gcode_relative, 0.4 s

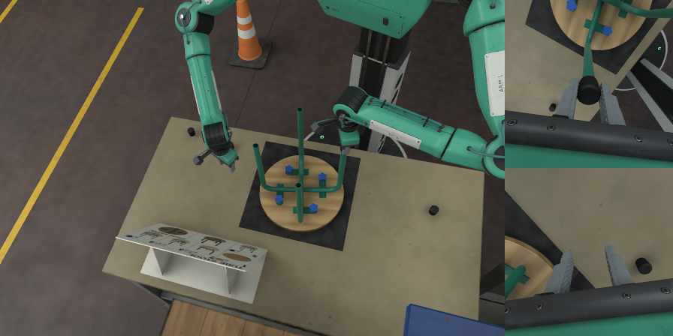R 514 -285 115, -1 1 -100, -13 -99 -1, 43. L 364 93 338, -1 -1 -100, -80 -60 1, 27. Base. Camera 1001 336 1431, -35 -35 -87, -55 83 -12

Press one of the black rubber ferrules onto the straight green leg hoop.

T1 G91 G1 X0.3 Y0.0 Z-0.2
T2 G91 G1 X0.0 Y-0.2 Z6.0 A0.0 B0.0 C0.0 S17.6
